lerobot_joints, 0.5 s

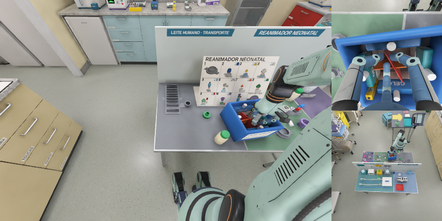R joints 35 14 107 -5 56 -90, 309 -280 92, -19 -9 -98, 51 84 -18, 17, tips 0 -16 147, 14 8 147, -14 8 147. Torso joints 174. Base. Head -3 55. Camera 51 206 593, 57 -3 -82, -5 -100 0
{"j1.pos": 35.4, "j2.pos": 13.9, "j3.pos": 106.9, "j4.pos": -5.3, "j5.pos": 56.2, "j6.pos": -90.1, "grip.pos": 12, "thumb_x.pos": 0.0, "thumb_y.pos": -16.4, "thumb_z.pos": 146.7, "index_x.pos": 14.0, "index_y.pos": 8.3, "index_z.pos": 146.6, "middle_x.pos": -14.5, "middle_y.pos": 8.4, "middle_z.pos": 146.8, "t1.pos": 173.8, "forward.pos": 0.0, "left.pos": 0.0, "turn_left.pos": 0.0, "pan.pos": -2.9, "tilt.pos": 54.9}

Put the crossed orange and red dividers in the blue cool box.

{"j1.pos": 35.3, "j2.pos": 14.8, "j3.pos": 107.6, "j4.pos": -5.3, "j5.pos": 54.4, "j6.pos": -89.8, "grip.pos": 5, "thumb_x.pos": 0.0, "thumb_y.pos": -11.4, "thumb_z.pos": 146.7, "index_x.pos": 10.0, "index_y.pos": 5.3, "index_z.pos": 146.6, "middle_x.pos": -9.1, "middle_y.pos": 5.2, "middle_z.pos": 146.6, "t1.pos": 173.7, "forward.pos": 0.0, "left.pos": 0.0, "turn_left.pos": 0.0, "pan.pos": -2.9, "tilt.pos": 54.9}
